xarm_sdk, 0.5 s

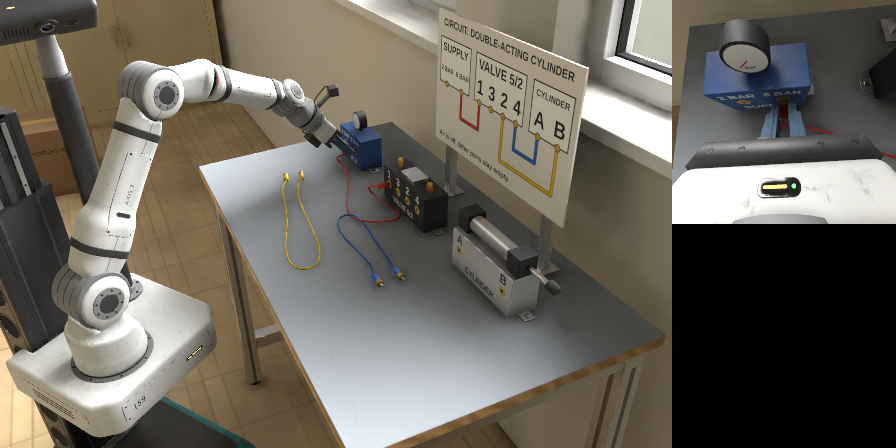R 214 691 55, 38 54 -75, 82 -57 0, 11. Base. Camera 1007 -526 765, -48 69 -54, 84 54 -6
arm.set_servo_cartesian([214.1, 690.5, 55.3, 179.7, -41.2, 55.5])
arm.set_gripper_position(89)
base.move(0.0, 0.0, 0.0)

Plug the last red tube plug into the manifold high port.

arm.set_servo_cartesian([212.9, 689.6, 55.9, 179.6, -41.5, 55.5])
arm.set_gripper_position(236)
